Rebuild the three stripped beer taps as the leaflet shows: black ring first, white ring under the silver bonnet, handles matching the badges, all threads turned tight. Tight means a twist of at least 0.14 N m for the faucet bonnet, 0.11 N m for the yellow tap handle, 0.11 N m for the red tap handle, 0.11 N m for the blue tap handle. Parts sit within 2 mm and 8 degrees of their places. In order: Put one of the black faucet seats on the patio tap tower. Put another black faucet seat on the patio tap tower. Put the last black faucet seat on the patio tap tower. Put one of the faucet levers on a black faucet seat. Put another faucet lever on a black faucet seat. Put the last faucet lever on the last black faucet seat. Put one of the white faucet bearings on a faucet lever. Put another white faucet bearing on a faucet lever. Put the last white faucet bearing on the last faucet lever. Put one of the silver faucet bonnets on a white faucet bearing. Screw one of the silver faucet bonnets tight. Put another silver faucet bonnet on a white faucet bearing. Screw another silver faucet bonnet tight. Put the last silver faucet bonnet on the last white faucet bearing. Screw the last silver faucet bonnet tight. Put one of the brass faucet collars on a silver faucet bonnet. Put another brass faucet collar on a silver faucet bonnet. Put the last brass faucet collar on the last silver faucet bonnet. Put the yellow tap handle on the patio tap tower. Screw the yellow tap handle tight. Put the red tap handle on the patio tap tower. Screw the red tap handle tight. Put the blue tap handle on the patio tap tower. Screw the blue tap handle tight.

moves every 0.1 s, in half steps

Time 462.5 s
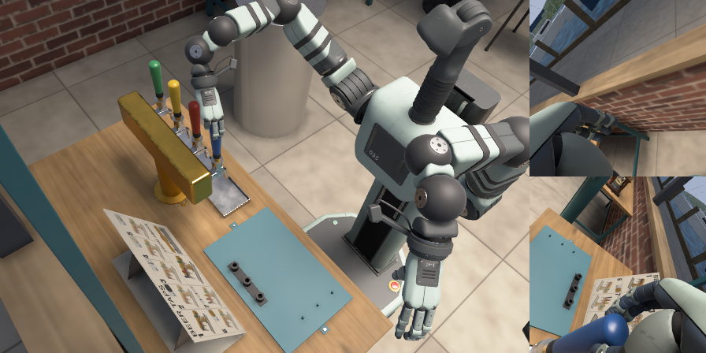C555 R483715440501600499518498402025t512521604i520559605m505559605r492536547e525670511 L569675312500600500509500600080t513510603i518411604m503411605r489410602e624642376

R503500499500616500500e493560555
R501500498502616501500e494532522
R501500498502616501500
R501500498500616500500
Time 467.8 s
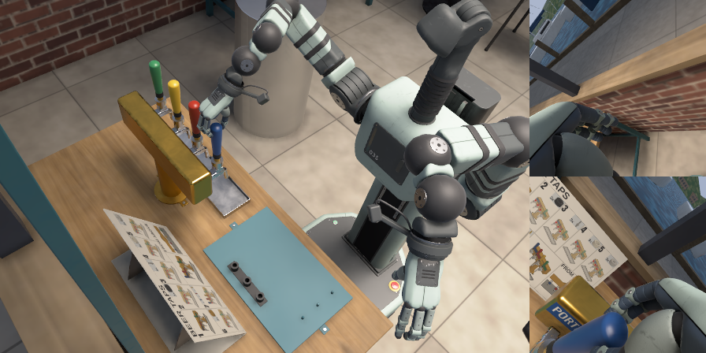C555 R483716440502600499411501454025t512519604i520557606m505556605r492536547e526669512 L569675312500600500509500600080t513510603i518411604m503411605r489410602e624642375

R503498499500616500500t502509498m500497499e569374371
R504498502500618500500t503510498e582390344
R504498502499616502500t502508499i499495499e579424327
R503498499499598502500t501504500i500498500m500499500e562462345
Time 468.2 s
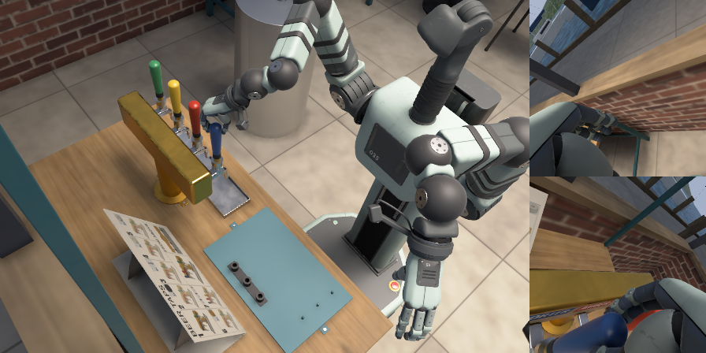C555 R484716440502600499408503539025t512519605i520558606m505556605r492536547e542646480 L569675311500600500509500600080t513510603i518411604m503411605r489410602e624642375

R503498499499576502500t499500500i500501500m500500499e538494381
R502498501499546502500m500501500
R501498503500518500500t500499500i500501500
R502498505500494500500i500501500m500501500
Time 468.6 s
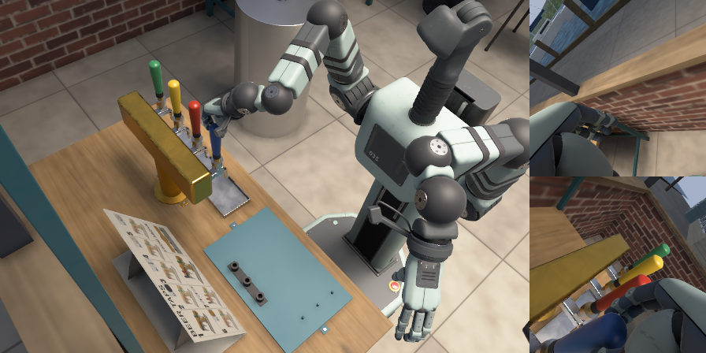C555 R483716439501600499429502570028t511518605i521559606m505558605r492536547e547646464 L569676311500600500509500600080t513510603i518411604m503411605r489410602e624642376

R503500504500472500500t501498500i500503500m500502500
R501500503500440500500t501495500i500506500m500506500r500499502
R500498500500412500500m500506500r500499504
R502498501500404500500t501498499i499503499r500498506
